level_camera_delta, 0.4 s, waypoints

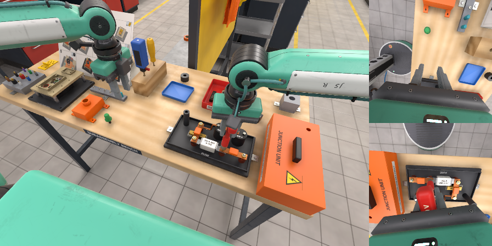R 125 411 307, 0 100 0, -99 0 17, 21. L -197 372 441, 0 100 -1, 39 0 92, 34. Base. Camera 542, 0 77 64, 100 0 0

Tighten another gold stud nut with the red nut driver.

R500500500500388500479 L500500500500501500500 B500500500
